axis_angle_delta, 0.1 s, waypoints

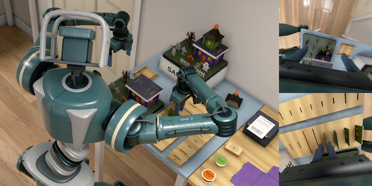R 412 -233 86, 0 0 -100, -99 15 0, 16. L 441 121 156, 0 0 -100, 99 -14 0, 110. Base. Camera -681 -666 1320, 61 36 -71, 58 -81 9

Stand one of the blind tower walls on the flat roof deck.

right position: 0.1 1.1 -0.8; rotation: 0.99 0.08 -0.14 0.1
left position: 0.6 7.3 0.4; rotation: 0.04 0.98 -0.18 0.6
base: 0.0 0.1 -0.1
